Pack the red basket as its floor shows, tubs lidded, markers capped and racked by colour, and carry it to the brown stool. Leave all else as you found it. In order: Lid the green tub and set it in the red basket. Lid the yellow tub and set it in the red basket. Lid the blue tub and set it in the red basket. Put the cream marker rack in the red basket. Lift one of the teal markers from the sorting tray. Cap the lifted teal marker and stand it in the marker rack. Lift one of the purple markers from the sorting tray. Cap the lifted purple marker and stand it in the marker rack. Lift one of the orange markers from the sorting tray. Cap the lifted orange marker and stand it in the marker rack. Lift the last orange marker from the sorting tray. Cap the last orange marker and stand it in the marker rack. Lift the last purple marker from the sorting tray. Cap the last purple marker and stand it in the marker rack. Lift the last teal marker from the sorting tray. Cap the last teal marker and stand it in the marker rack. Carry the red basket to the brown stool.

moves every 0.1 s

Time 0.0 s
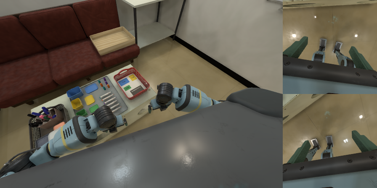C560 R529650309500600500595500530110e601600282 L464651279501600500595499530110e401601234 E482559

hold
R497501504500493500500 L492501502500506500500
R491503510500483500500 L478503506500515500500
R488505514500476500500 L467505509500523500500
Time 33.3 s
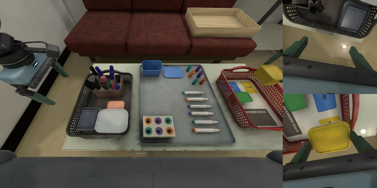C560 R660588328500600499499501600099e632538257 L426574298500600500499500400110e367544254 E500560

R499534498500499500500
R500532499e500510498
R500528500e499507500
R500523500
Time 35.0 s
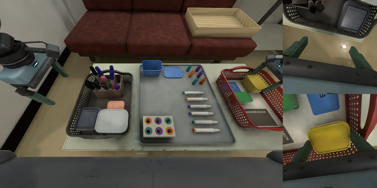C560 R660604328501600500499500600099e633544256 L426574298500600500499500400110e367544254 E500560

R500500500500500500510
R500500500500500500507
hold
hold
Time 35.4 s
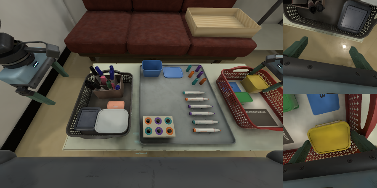C560 R660604328501600501499499600106e633544255 L426574298500600500499500400110e367544254 E500560

R499497500
R498486500499500500500
R492475502
R477470507500501500500
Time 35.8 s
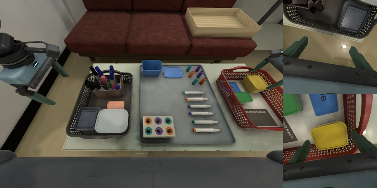C560 R657597329501600500499500600106e633542255 L426574298500600500499500400110e367544254 E500560

R462473511500501500460
R451485513500500500460
R445496515500500500463
R444502515e490502515
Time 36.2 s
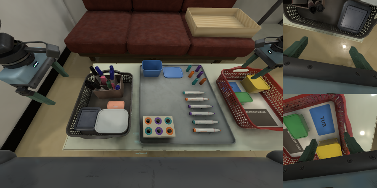C560 R635591335501600500500500600063e632542257 L426574298500600500499500400110e367544254 E500560

R444503515e488501516
R444503516500501500500e485503518
R444503516e482503521
R444503516
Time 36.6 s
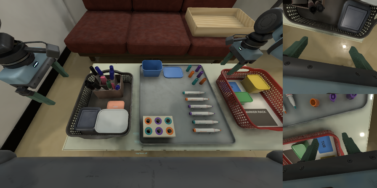C560 R610592342501600500501500600062e625542265 L426574298500600500499500400110e367544254 E500560

R444503515
R444503515
R444503516500501500500
R444503516
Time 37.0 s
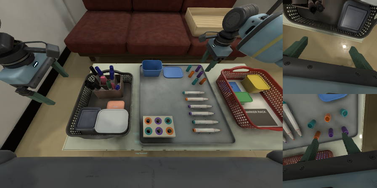C560 R585594349501600499502501600062e613545276 L426574298500600500499500400110e367544254 E500560

R445503515e466500522
R446504515e463499521
R450506514e463502517
R459513512501501500500e468505513
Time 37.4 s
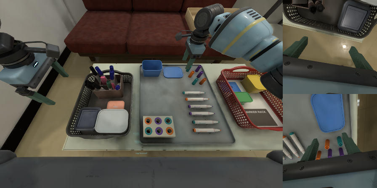C560 R562596355501600499502501600062e597545286 L426574298500600500499500400110e367544254 E500560

R470520508e475507509
R483522504
R493519502
R498511501500500501500
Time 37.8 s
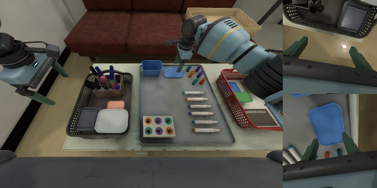C560 R556604357501600499503501600062e589549288 L426574298500600500499500400110e367544254 E500560

hold
hold
hold
R501510499500499500500
R501520499500498500500
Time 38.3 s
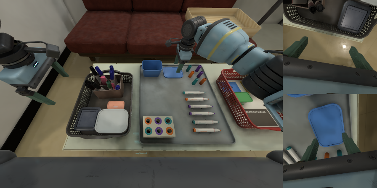C560 R556606357500600500502500600062e589550288 L426574298500600500499500400110e367544254 E500560

R500523499
R500517500
R500510500
R500505499
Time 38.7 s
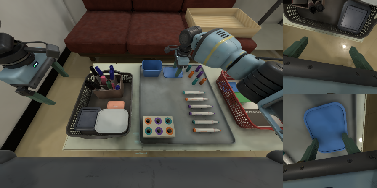C560 R556614357500600500501500600062e588553288 L426574298500600500499500400110e367544254 E500560

R500504496
R500504493
R500504491
R500503491
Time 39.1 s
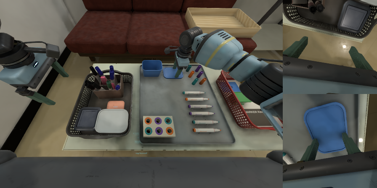C560 R556614355500600501501499600062e591554286 L426574298500600500499500400110e367544254 E500560

R500501493
R501497497499500500540
R501491499499500500500
R500486500
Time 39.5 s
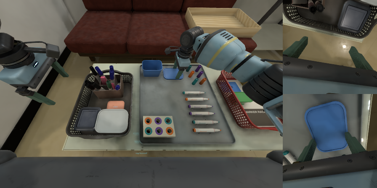C560 R556612354500600500501500600083e592554286 L426574298500600500499500400110e367544254 E500560

R499490500
hold
hold
hold
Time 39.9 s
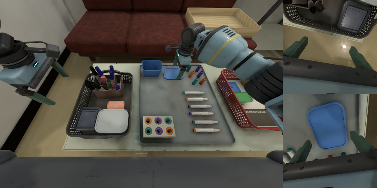C560 R556610354500600500501500600102e592553286 L426574298500600500499500400110e367544254 E500560

R500506500
R500512501
R500514501
R500511500
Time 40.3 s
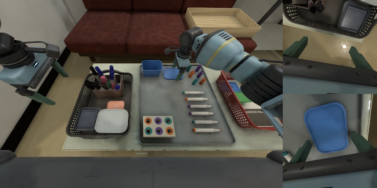C560 R556614354500600500501500600102e591554286 L426574298500600500499500400110e367544254 E500560

R500507500
R500504500500501500478
hold
hold
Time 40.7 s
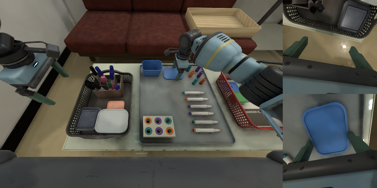C560 R556616354500600500502500600091e591555286 L426574298500600500499500400110e367544254 E500560

hold
R500498500
R500486500
R499471501e504483503
R495457502
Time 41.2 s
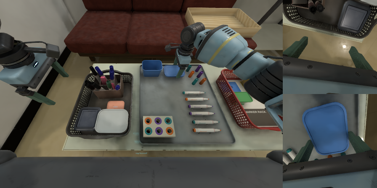C560 R555607354500600500502500600091e592552286 L426574298500600500499500400110e367544254 E500560

R488451503
R471461505
R455478508
R447493509500501499500
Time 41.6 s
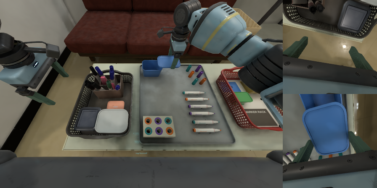C560 R543593357500600499502501600091e582544291 L426574298500600500499500400110e367544254 E500560

R448502509
R453506508
R461506507
R471506506
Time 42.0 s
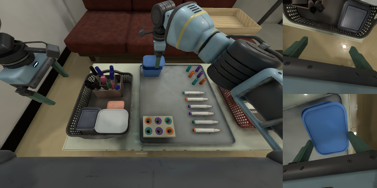C560 R521595360500600499503501600091e560543293 L426574298500600500499500400110e367544254 E500560

R479507504
R489505502
R497501501
hold
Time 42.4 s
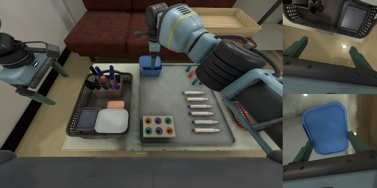C560 R517597361501600499503501600091e551542292 L426574298500600500499500400110e367544254 E500560

hold
R503499493502499499500
R506497485503499498500e542506502
R507498483503499498500
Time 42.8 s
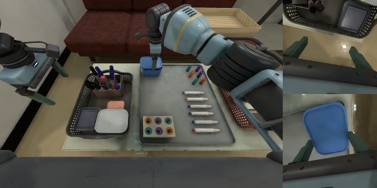C560 R519596357502600503502497600091e560544293 L426574298500600500499500400110e366544254 E500560

R502499490503499497500
R500501496504499495500
R501500500506500494500
R502500502506500494500
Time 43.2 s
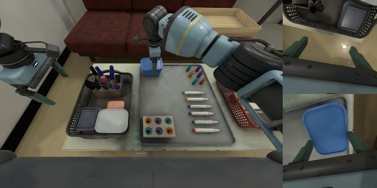C560 R519596356510599510500490599091e565544293 L426574298500600500499500400110e367544254 E500560

R503501503504500496500
R503502504501500499500
R504502504
R503502503498500502500
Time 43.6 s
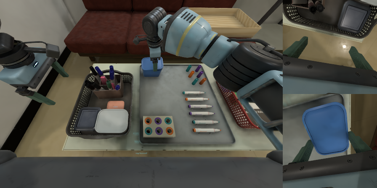C560 R521597357512599512500488599091e565544293 L426574298500600500499500400110e367544254 E500560

R503504502495500505500
R502506502493500507500
R500507501493500508500
R499507500494500506500
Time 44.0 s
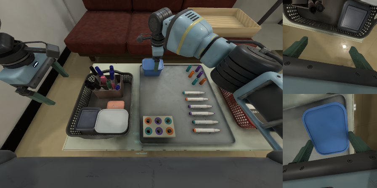C560 R521599358501600502501498600091e564545293 L426574298500600500499500400110e367544254 E500560

R499508500497500503500
R499510500
R500513500
R500515499
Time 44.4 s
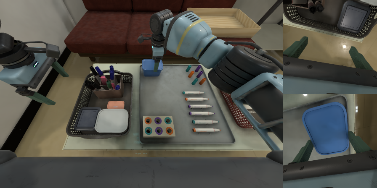C560 R521600358499600500501500600091e563546293 L426574298500600500499500400110e367544255 E500560

R500515499
hold
hold
R500499500
R503483499
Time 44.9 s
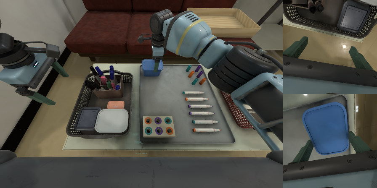C560 R521600358500600500501500600091e563546293 L426574298500600500499500400110e367544254 E500560

R518469496
R535466491e543486499
R549477488e554491494
R556487486
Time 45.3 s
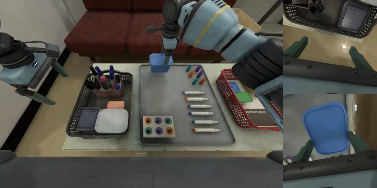C560 R535588354500600501501499600091e580541292 L426574298500600500499500400110e367544254 E500560

R560492485
R560493485499499500500
R559493485
R559493486e543497477
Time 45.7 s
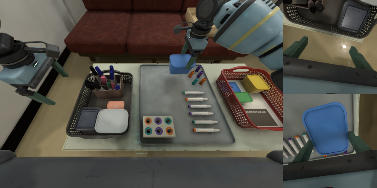C560 R561584348500600501500499600091e602542283 L426574298500600500499500400110e367544254 E500560

R559493486e541494475
R559493486e537495474
R559493485e533497474
R559493485e530495474
